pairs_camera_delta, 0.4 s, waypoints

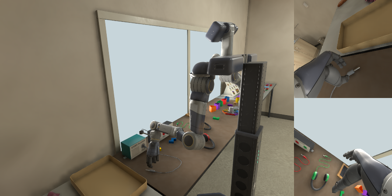R 501 -145 1454, 7 97 25, -72 -12 68, 96, tips 15 -12 123, 21 106 124, 4 106 125, -13 107 122, -28 104 102. L 29 420 1021, 7 96 26, 30 -26 92, 30, tips 15 -24 125, 24 -69 126, 7 -69 125, -10 -40 66, -21 -39 60. Base. Camera 1489, -7 -97 -25

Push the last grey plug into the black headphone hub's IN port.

R: position x=+0 y=+0 z=+0 rotation rx=+0.0 ry=+0.0 rz=-0.1 | L: position x=+1 y=+7 z=+0 rotation rx=-0.1 ry=-0.1 rz=+0.0 grip=+1 thumb thumb_x=+0 thumb_y=+0 thumb_z=+0 index index_x=-1 index_y=+0 index_z=-1 middle middle_x=+0 middle_y=+0 middle_z=+0 ring ring_x=+0 ring_y=+0 ring_z=+0 little little_x=+0 little_y=+0 little_z=-1 | base forward=+0 left=+0 turn_left=+0.0
